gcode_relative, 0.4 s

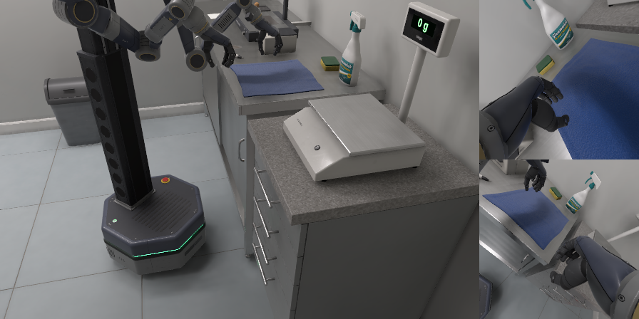R 394 76 1060, 0 0 -100, 58 81 0, 30, tips 16 26 124, 21 69 125, 4 73 125, -12 73 122, -28 75 109. L 390 451 981, -1 0 -100, -87 -50 1, 37, tips 15 -20 124, 21 -72 125, 4 -72 125, -12 -73 122, -27 -75 109. Camera 1133 -931 1558, -44 68 -59, 84 54 -1

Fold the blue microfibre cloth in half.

T1 G91 G1 X13.7 Y32.7 Z-17.4 A0.2 B0.0 C16.3 S36.4
T1 M100 (thumb) 0.2 -1.7 -0.3
T1 M100 (index) 0.0 2.7 -0.2
T2 G91 G1 X70.0 Y-16.8 Z5.0 A0.0 B0.2 C-15.1 S36.2
T2 M100 (thumb) 0.1 0.2 0.3
T2 M100 (index) 0.0 -2.6 0.3
T2 M100 (middle) 0.0 -0.6 -0.2
